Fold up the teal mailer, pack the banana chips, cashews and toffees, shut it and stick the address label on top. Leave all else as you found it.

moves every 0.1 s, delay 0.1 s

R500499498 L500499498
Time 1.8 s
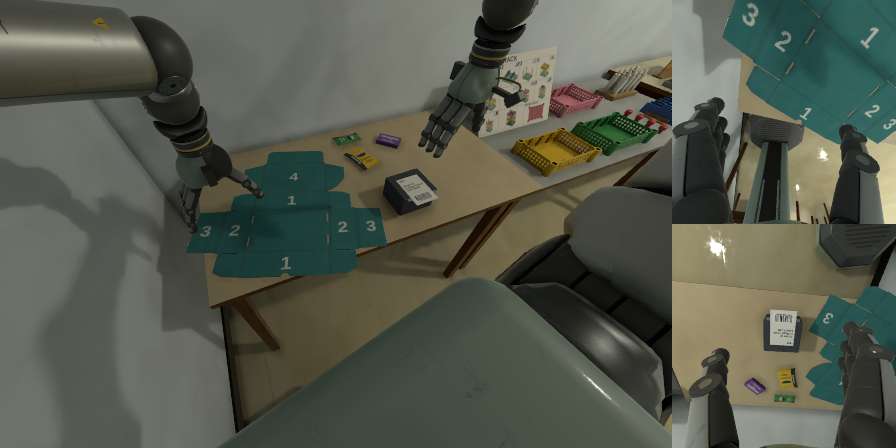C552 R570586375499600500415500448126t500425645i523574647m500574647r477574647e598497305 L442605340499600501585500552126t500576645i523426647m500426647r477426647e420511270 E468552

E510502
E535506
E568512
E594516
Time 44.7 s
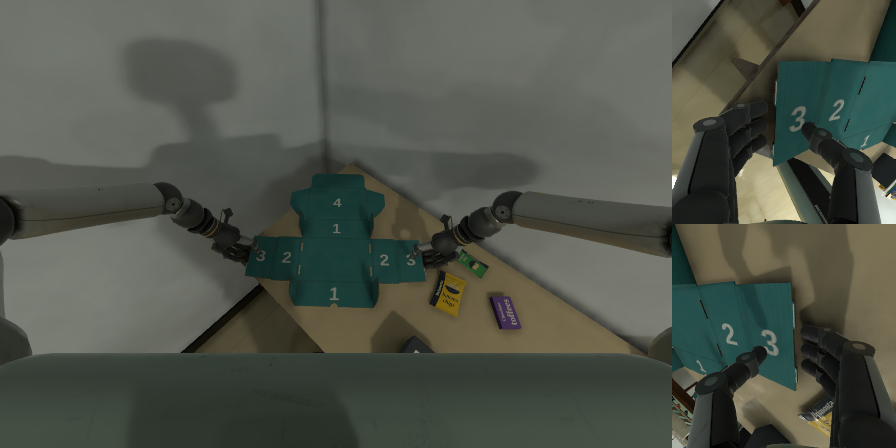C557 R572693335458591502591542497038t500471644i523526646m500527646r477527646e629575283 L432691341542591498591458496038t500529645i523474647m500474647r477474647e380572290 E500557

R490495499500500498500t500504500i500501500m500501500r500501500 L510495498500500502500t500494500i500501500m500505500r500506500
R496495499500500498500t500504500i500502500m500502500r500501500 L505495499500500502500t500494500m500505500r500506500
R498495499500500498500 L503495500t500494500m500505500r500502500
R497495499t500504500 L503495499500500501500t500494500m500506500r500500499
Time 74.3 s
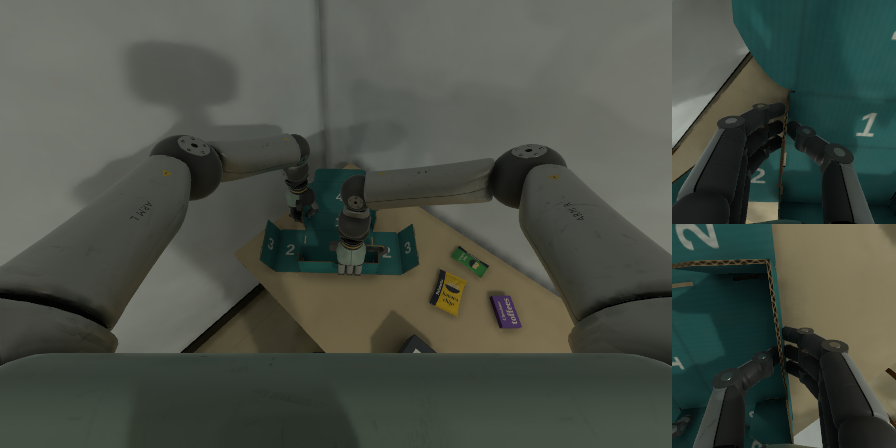C557 R513684325499600496494496400000t500491642i523505646m500505646r477506645e577578315 L474688377500600503600500496000t500511645i523493646m500493646r477493647e445576319 E500557

Li500510496r500506496
Lm500509496r500507497
Lt500484492
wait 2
L499499496507500499500
L499496493515500499500e452495499
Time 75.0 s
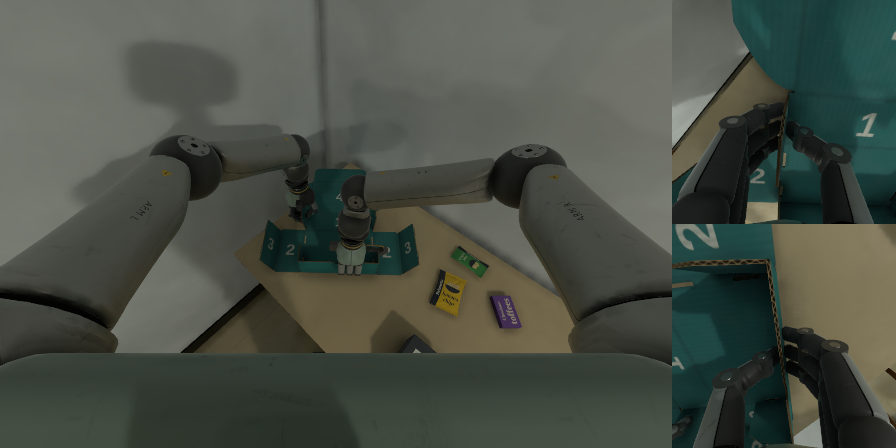C557 R513684325499600496494496400000t500491642i523505646m500505646r477506645e577578315 L474688377500600504600500496000t500509645i523493647m500493646r477493646e445576319 E500557

L499493490519500499500e449497495
L500494489521500499500
L500494488522500499500
L500496486522500499500i500511494r500506497
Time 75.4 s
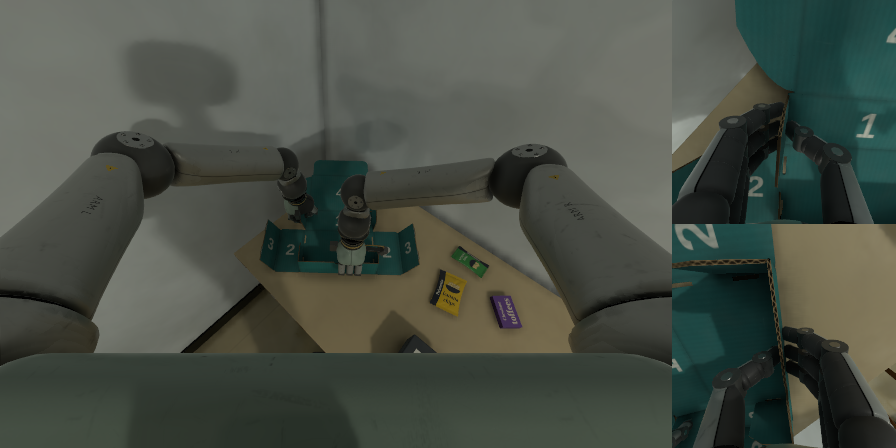C557 R513684325500600496494496400000t500491642i523505646m500505646r477506645e578578315 L474685375501595530600500496000t500509645i523493647m500493646r477494646e425573317 E500557

L500498486522500499500
L500499485522500499500
L500499483520500498500
L500499480517500499500e490511493
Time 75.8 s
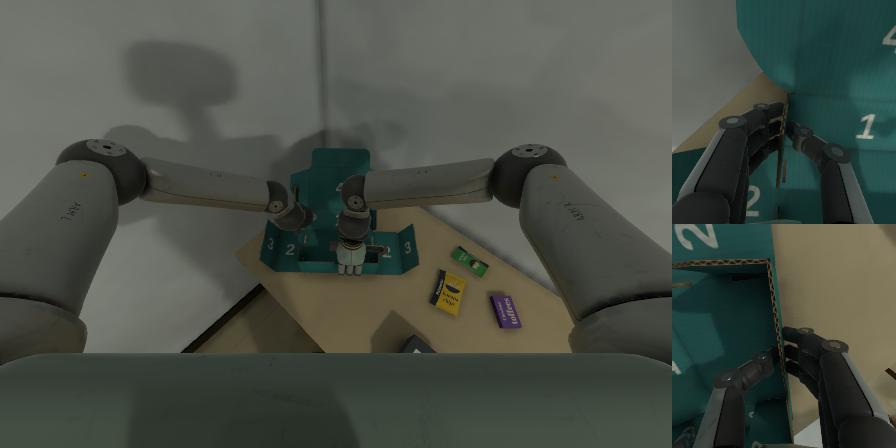C557 R513684325499600496494496400000t500491642i523505646m500505646r477506646e577578315 L474683370502578562600500496000t500509645i523493647m500493646r477493646e414575313 E500557

L499501478512500499500e493511494
L499503475508500500500
L500504475505500500500
L501507475503501500500
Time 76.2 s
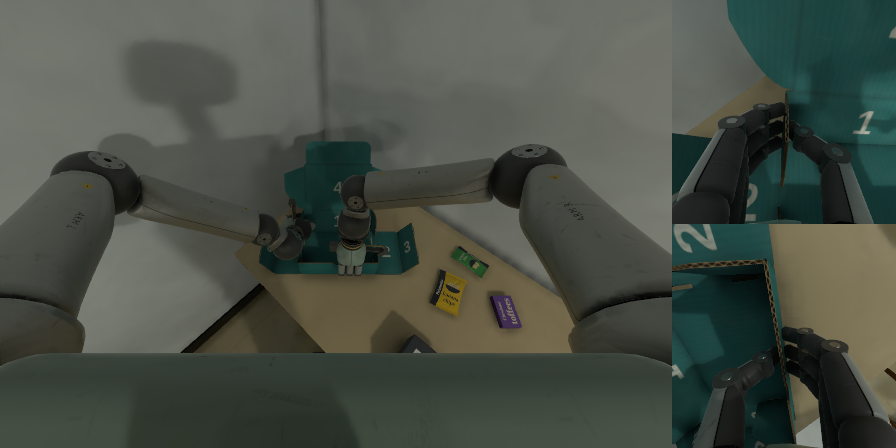C557 R513684324500600496494496400000t500491642i523505646m500506646r477507646e578578315 L473683364502567574600500497000t500509645i523494646m500493646r477493646e412578312 E500557

L501508480501501500500
L501506487
hold
Li500509497
